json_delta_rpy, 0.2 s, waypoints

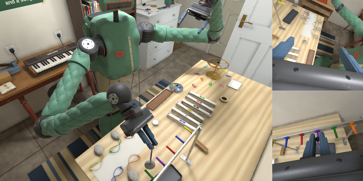R 863 -335 1188, 77 14 -62, 17 -98 0, 10. L 523 185 1376, 11 -78 -62, -96 -25 14, 110. Camera 1071 -555 1718, -60 43 -68, 58 81 0

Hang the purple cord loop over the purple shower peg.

{"right": {"position": {"x": 4.6, "y": 1.4, "z": -0.8}, "grip": 0.07}, "left": {"position": {"x": 0.1, "y": -0.2, "z": 0.0}, "rotation": {"roll": 0.0, "pitch": 0.0, "yaw": -0.1}}}
